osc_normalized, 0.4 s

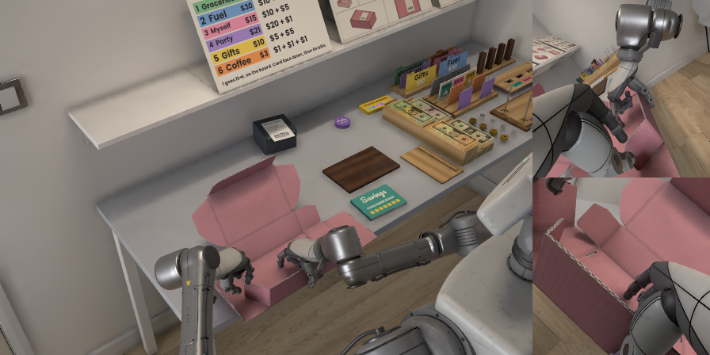R 603 7 10, 10 2 -100, 98 19 10, 55, tips 11 5 134, 16 105 134, 7 47 80, -11 44 71. L 600 179 99, 3 -27 -96, -10 96 -27, 6, tips 16 -34 134, 17 -66 135, 7 -47 80, -11 -44 71. Base. Camera -199 664 1198, 63 -45 -63, -60 -80 -3

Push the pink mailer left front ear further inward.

[0.000, 0.000, 0.000, 0.000, 0.000, 0.000, 0.23, 0.000, 0.000, 0.000, -0.006, -0.001, -0.005, 0.000, 0.000, 0.000, 0.000, 0.000, 0.000, -0.016, -0.013, -0.262, 0.119, 0.016, 0.002, 0.89, 0.000, 0.000, 0.000, 0.000, 0.000, 0.000, 0.000, 0.000, 0.000, 0.000, 0.000, 0.000, 0.000, 0.000, 0.000]
